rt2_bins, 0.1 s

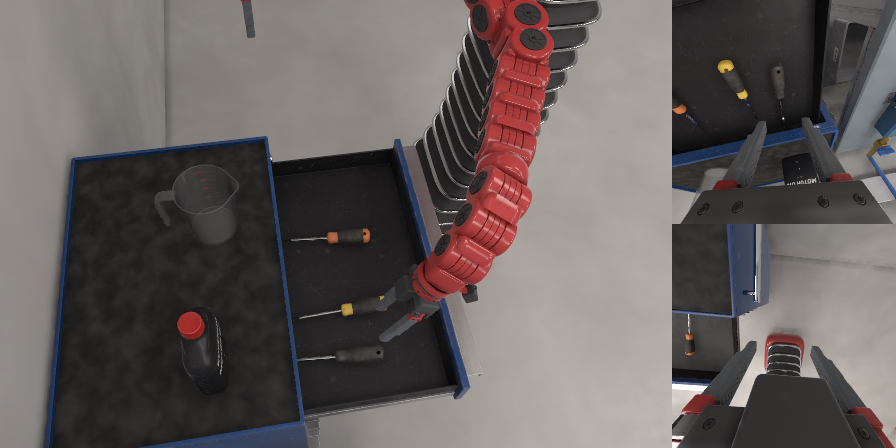R 592 52 336, 0 0 -100, 0 -100 0, 80. L 415 743 191, 47 5 -88, 8 99 10, 52. Camera 586 1093 1177, -10 -50 -86, -99 16 2

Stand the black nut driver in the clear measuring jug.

0 128 128 120 128 128 128 0 128 128 120 128 128 128 89
